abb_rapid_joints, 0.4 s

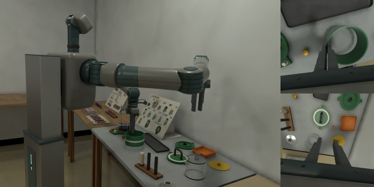R joints 89 73 -77 103 -88 102 -45, 533 -506 1077, 0 0 -100, 97 -26 0, 37. L joints 81 4 -105 108 76 -78 -100, 440 -86 853, 1 0 -100, -43 -90 0, 4. Torso joints 746. Base. Camera -546 -1138 1348, 70 70 -16, 71 -70 4
T_ROB_R: MoveAbsJ [89.0,72.9,-76.6,102.7,-87.6,102.0,-45.3], vmax, fine, tool0;
T_ROB_R: g_MoveTo 36.9;
T_ROB_L: MoveAbsJ [81.5,4.5,-104.7,108.0,76.2,-78.2,-99.6], vmax, fine, tool0;
T_ROB_L: g_MoveTo 4.3;
Set_torso [746.5];
Set_base [0.0,0.0,0.0];

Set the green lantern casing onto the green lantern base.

T_ROB_R: MoveAbsJ [88.9,73.0,-76.6,102.7,-87.7,101.9,-45.3], vmax, fine, tool0;
T_ROB_L: MoveAbsJ [88.4,13.5,-98.7,115.0,84.6,-82.3,-85.2], vmax, fine, tool0;
T_ROB_L: g_MoveTo 0.0;
